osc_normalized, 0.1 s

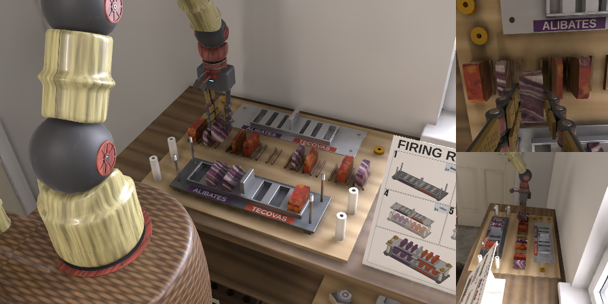R 634 78 106, 0 0 -100, -4 -100 0, 29. Base. Camera -388 -516 956, 67 38 -63, 44 -90 -8

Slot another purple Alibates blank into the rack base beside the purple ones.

[-0.111, -0.007, 0.075, 0.000, 0.000, 0.000, 1.00, 0.000, 0.000, 0.000]
